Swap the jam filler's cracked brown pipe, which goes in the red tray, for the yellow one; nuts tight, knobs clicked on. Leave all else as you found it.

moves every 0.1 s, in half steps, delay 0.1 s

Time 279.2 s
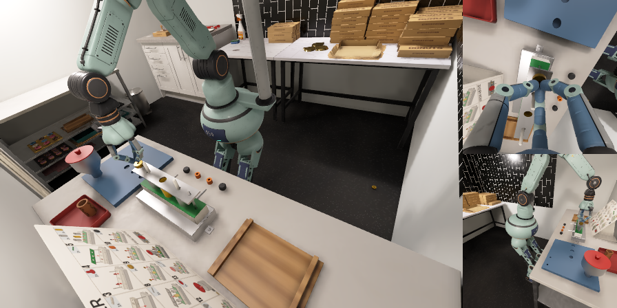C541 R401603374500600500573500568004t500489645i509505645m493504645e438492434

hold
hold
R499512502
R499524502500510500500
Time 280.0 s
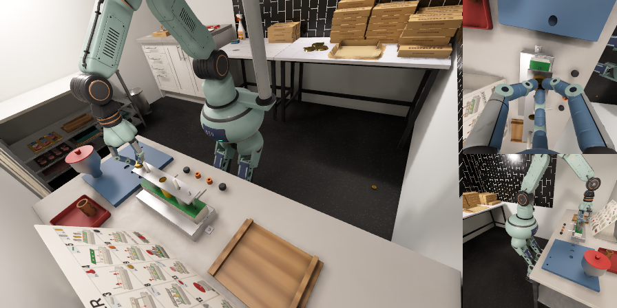C541 R401605374500600500590500544009t500488646i511506646m489507646e438492434

R498512499500620500500
R498512499500622500500t500498501m500499501
R498512499500624500500m499498501
R498512499502620501500
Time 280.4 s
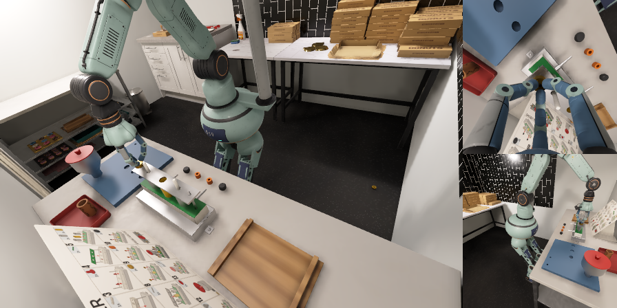C541 R401605374500600500590500457009t500488646i512506646m489508646e438492434

R497512501502620501500
R497512501500622500500t500497501m498497501
R497512501500622500500i499501501
R496512502502620501500m497497501
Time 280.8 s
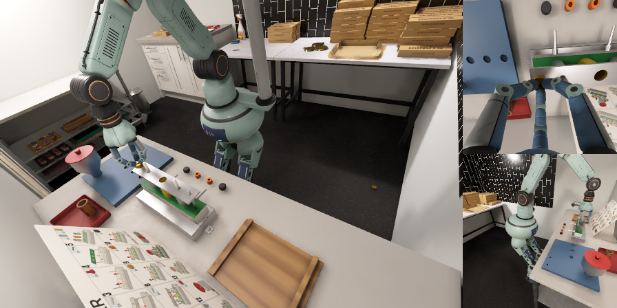C541 R401605374500600500522500403009t500488646i512506646m490508646e438492434

R496512502502620501500m497497501
R496512502500620500500
R498512503500620500500i498502501m497498501
R498512503502620501500m496498501
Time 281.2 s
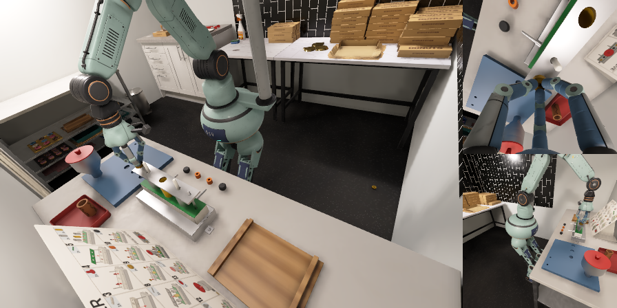C541 R401605374500600500438500422009t500487646i512505646m490506646e438492433

R498512503502620501500
R498512503502620501500t500498501i498503501m497500501
R500512504500622500500t500498502
R500512504500622500500m497501502
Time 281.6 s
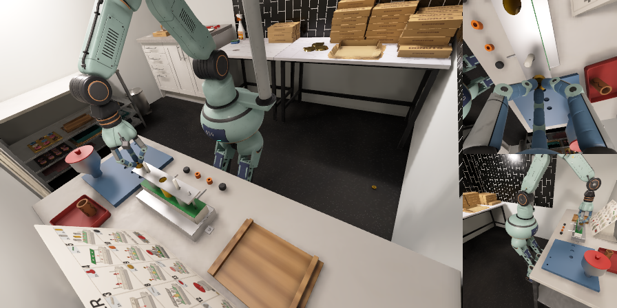C541 R401605374500600500400500499009t500487646i511505646m489504646e438492433

R500512504502622501500
R501512503502614501500i498504501m498502502
R501500503502570501500
R501490503501518498500
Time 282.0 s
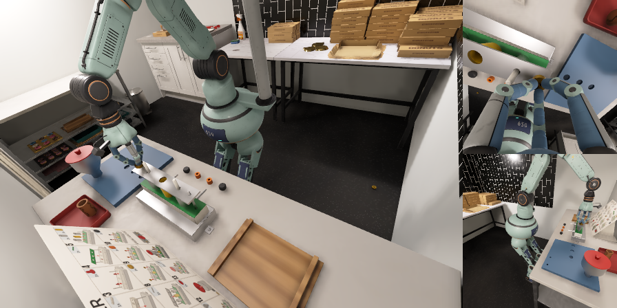C541 R401605374499600500436500577009t500487647i511505647m489504647e438492434

R500488500500456500500i500501500m498502501
R500494500500406500500t500501499i501498499m501501499
R502500501500384500500
R500500500501380498500t500502499m502500499
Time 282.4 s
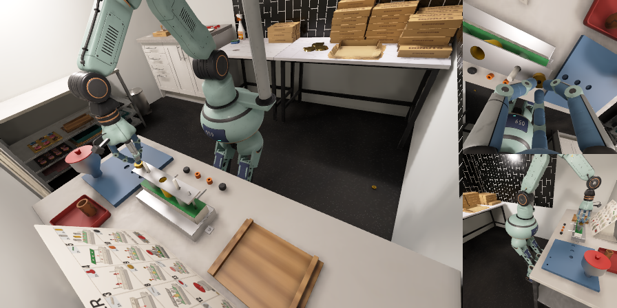C541 R401603374500600500419500558012t500485648i510508647m487507648e438492435

R500500500503380499500i501499500m501500499
R500500500500382500500
R500500500500380500500
R500500500500380500500
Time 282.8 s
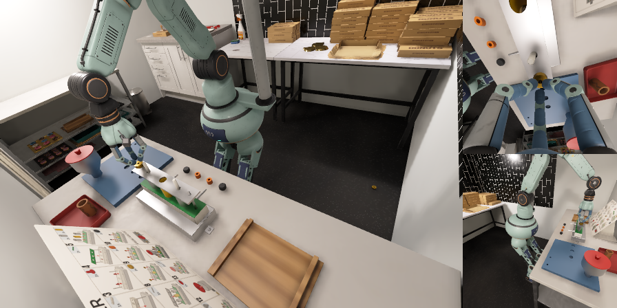C541 R401603374500600500404500473009t500487647i511506647m489506647e438492434

R500500500501382498500
R500500500501378498500
R500500500501378498500
R500500500500382500500
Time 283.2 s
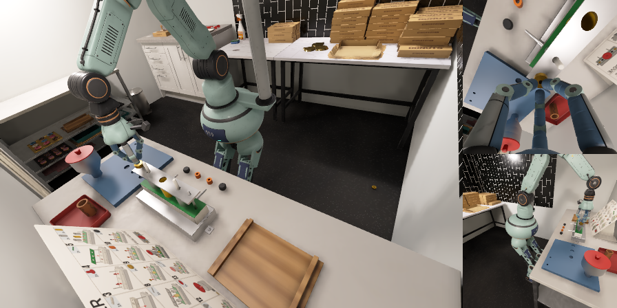C541 R401603374500600500462500407009t500487647i511506647m489506646e438492435

R500500500500380500500
R500502500500378500500
R500502500500380500500
R500500500501380498500
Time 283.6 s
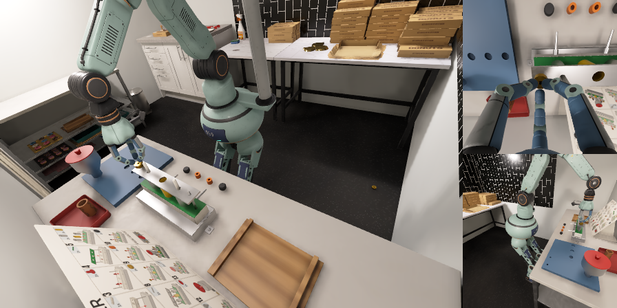C541 R401603374500600500548500412009t500487647i511506647m489506646e438491435

R500500500503380499500
R500500500500382500500
R500500500500380500500
R500500500500380500500
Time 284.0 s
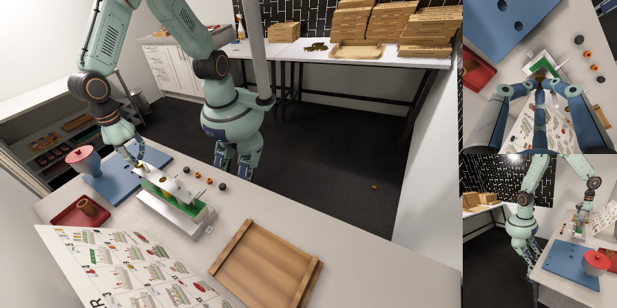C541 R401603374500600500599500483009t500487647i511506647m489506646e438492434

R500500500500382500500
R500502500500388500500
R500512500500428500500
R500524500500484500500
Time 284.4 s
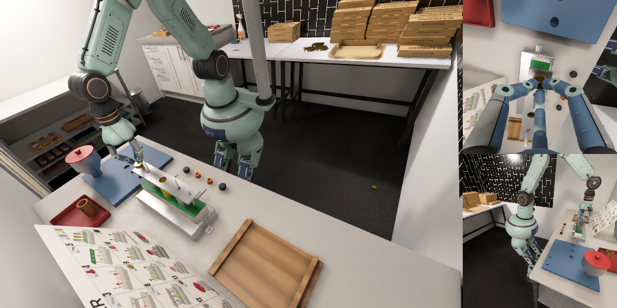C541 R401603374499600500576500565009t500487647i511506647m489506646e438492434

R500518500500546500500
R502512501500594500500t500499500
R500512500500618500500
R500512500500620500500t500499500
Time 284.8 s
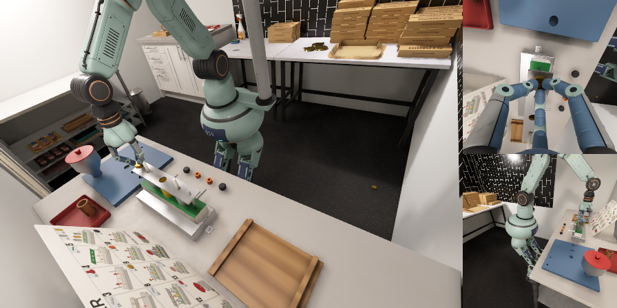C541 R401605374499600500589501545009t500488646i511506646m489507646e438492434

R500512500500622500500
R498512499500624500500t500498501m499499501
R498512499500624500500
R498512499500624500500
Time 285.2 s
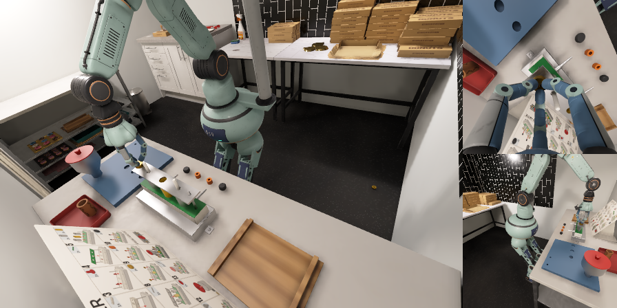C541 R401605374499600500591501459009t500488646i511506646m489507646e438492434

R496512500500620500500
R496512500500622500500i500501501
R497512501500622500500
R497512501502624501500
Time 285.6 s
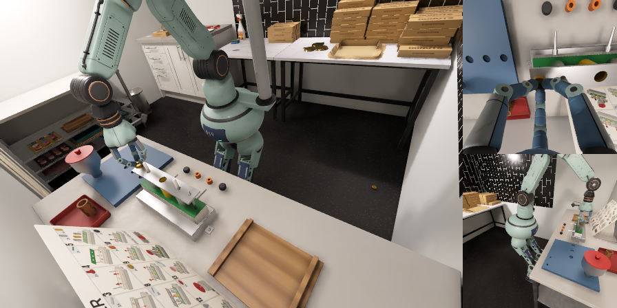C541 R401605374500600500524500403009t500488646i512506646m490507646e438492433

R496512502502622501500m497499501
R496512502499622502500i499502501
R496512502499622502500m497499502
R496512502502624501500t500498502
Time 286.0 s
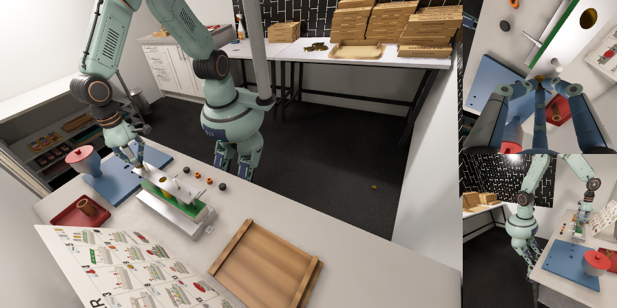C541 R401605374500600500439500421009t500488646i512505646m490506646e438492433

R496512502502622501500m497500502
R498514503500622500500i499503501
R498514503500622500500t500498501i499503501m496500501
R498514503502622501500
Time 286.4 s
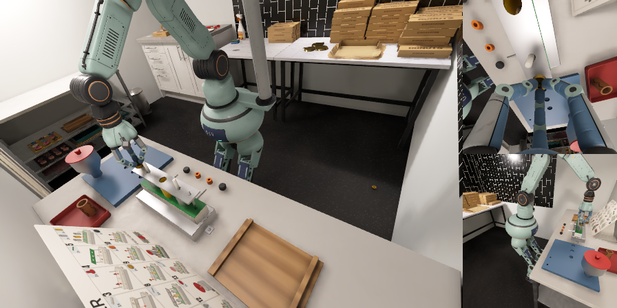C541 R401605374500600500400500499008t500488647i511506647m490506647e438492433

R498514503502622501500i499503501m495501501
R500512504502614501500t500498501
R501500503502574501500i500504501
R499490502502528501500
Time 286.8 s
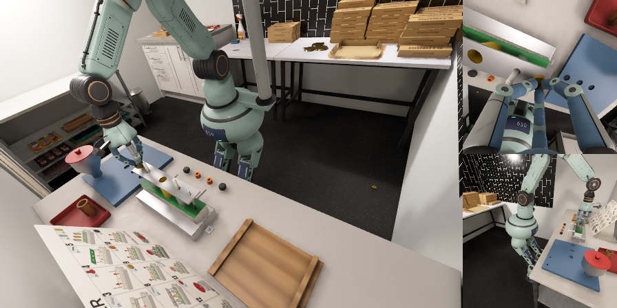C541 R401605374500600500435500576009t500487647i510505647m488505647e438492434

R499488502m500501501
Rt500501499i501499499m502500499
Ri501498499m503500499
hold
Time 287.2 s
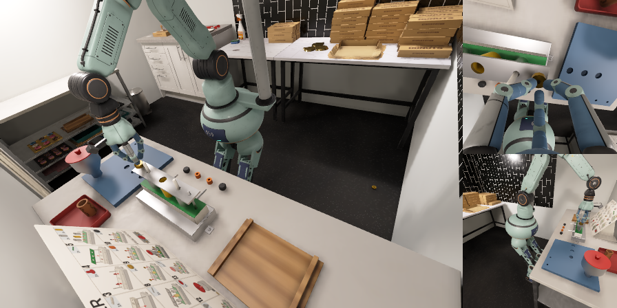C541 R401604374500600500445499583013t500485648i510509647m486507648e438492434

R501500498500492500500t500501500i501499500
R501500498500452500500i500499500
R500500500500406500500
R500500500501384498500
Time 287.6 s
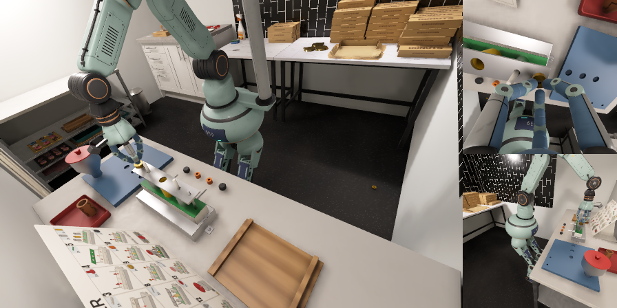C541 R401604374499600500433499574010t500487647i511507646m488507647e438492434

R500500500501382498500
R500500500501382498500
R500500500500380500500
R500500500498382499500
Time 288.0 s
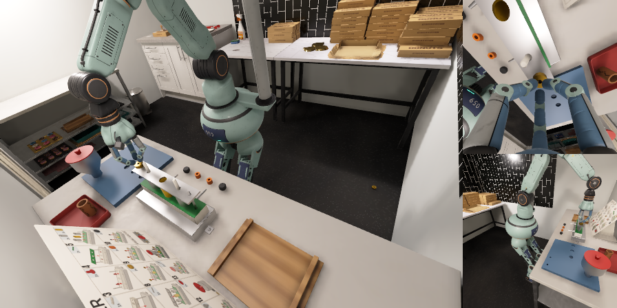C541 R401603374500600501400500494010t500487647i511506646m488507647e438492434

R500500500501382498500
R500502500501382498500
R500502500500380500500
R500500500500382500500
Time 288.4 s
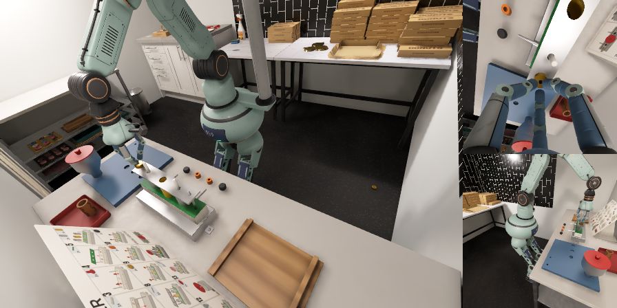C541 R401604374500600500442500419010t500487647i511506646m488507647e438492434

R502500501500380500500
R500500500501380498500
R500500500503378499500
R500500500500380500500
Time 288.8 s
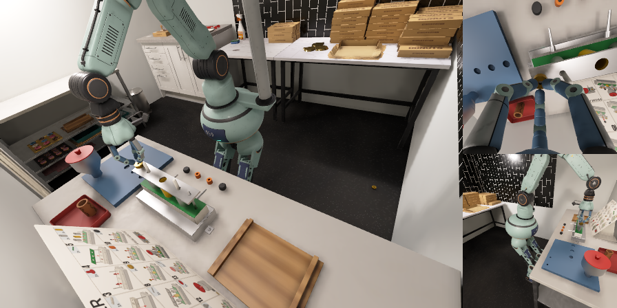C541 R401603374500600500527500404010t500487647i511506646m488507647e438492434

R500500500500378500500
R500500500500378500500
R500500500500378500500
R500500500500380500500
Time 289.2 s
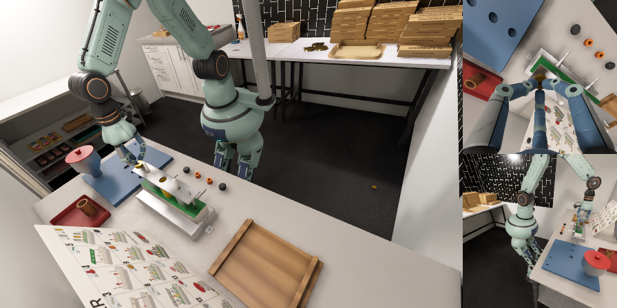C541 R401603374500600500592500462010t500487647i511506646m488507647e438492434

R500500500501382498500
R500500500501380498500
R500502500500388500500
R500514500500430500500
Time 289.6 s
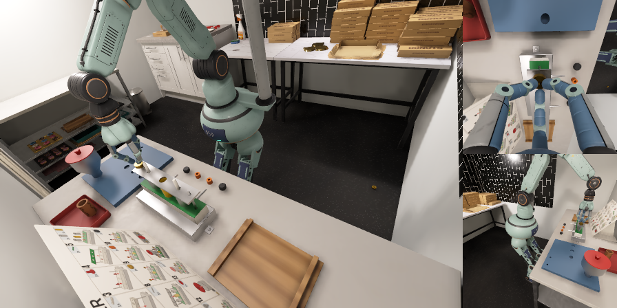C541 R401603374500600500588500548010t500487647i511506646m488507647e438492434

R500524500500482500500
R500518500500546500500
R500512500500596500500
R500512500500616500500t500499500
